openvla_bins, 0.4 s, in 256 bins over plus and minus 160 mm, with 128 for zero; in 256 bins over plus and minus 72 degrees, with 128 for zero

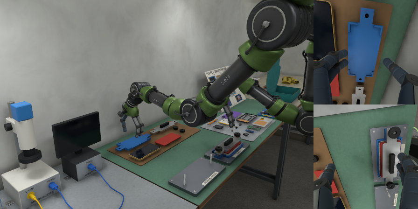R 302 79 1228, 1 96 30, 75 19 -63, 126, tips 0 -75 146, 12 74 147, -12 74 147. L -126 134 1235, 1 95 30, -78 -19 60, 74, tips 0 46 145, 12 -45 147, -12 -45 147. Base. Camera 569, -1 -95 -30

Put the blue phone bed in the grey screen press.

128 128 128 128 128 128 255 128 128 128 128 128 128 128 128 128 132 151 133 128 130 128 149 128 128 128 128 128 128 128 128 128 128 128 128
